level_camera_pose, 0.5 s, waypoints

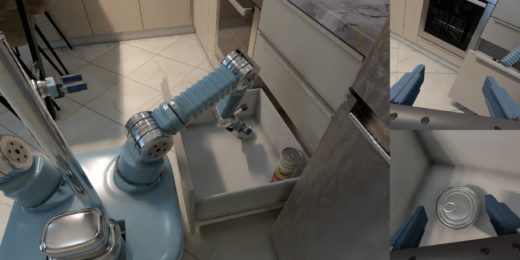R 228 883 865, 55 72 43, 62 1 -79, 94. L -475 589 838, 85 14 51, 52 -17 -83, 94. Camera 955, -1 73 69, 100 1 0
R557721466555572543562501421094 L381647459585514551552483417094

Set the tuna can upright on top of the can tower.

R561731469555572542561500421094
